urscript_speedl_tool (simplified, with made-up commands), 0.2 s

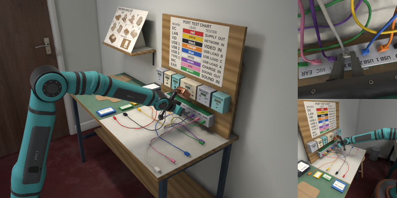R 199 697 1251, 67 58 46, -57 0 82, 16. Base. Camera 781, 0 44 90, 100 1 0

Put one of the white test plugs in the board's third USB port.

speedl(in_tool([-0.017, 0.000, 0.021, 0.00, 0.00, 0.00]), a=5)
rq_move(255)
set_base([0.000, 0.000, 0.00])
